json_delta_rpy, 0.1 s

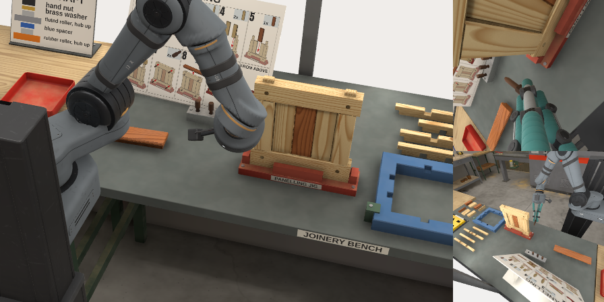R 349 -324 938, 64 17 -75, -21 -90 -39, 16. Base. Camera -828 -593 1914, 74 18 -64, 26 -97 3

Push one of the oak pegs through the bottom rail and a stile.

{"arm": {"position": {"x": -7.6, "y": -3.2, "z": -2.3}, "rotation": {"roll": 5.4, "pitch": -0.2, "yaw": -1.7}, "grip": 0.12}}
